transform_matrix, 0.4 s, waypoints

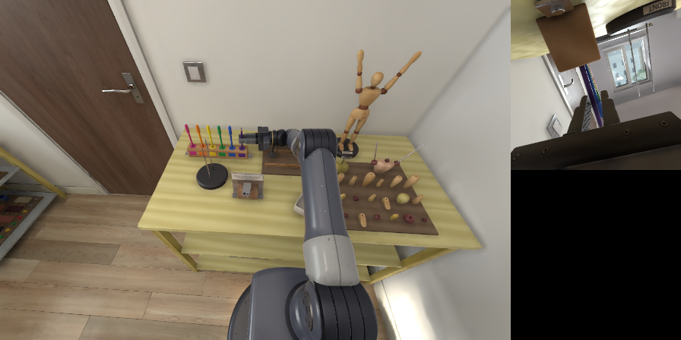R 658 265 109, -10 100 0, -100 -10 0, 19. Base. Head 4 50. Camera 19 159 662, 64 4 -77, 7 -100 0
matrix: -0.004 -0.995 -0.099 0.658 0.004 -0.099 0.995 0.265 -1.000 0.004 0.004 0.109; gripper: 0.019
base: 0.000 0.000 0.000
head: 0.070 0.871

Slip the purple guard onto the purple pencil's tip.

matrix: -0.006 -0.995 -0.100 0.661 -0.001 -0.100 0.995 0.239 -1.000 0.006 -0.001 0.119
base: 0.000 0.001 0.001
head: 0.070 0.868
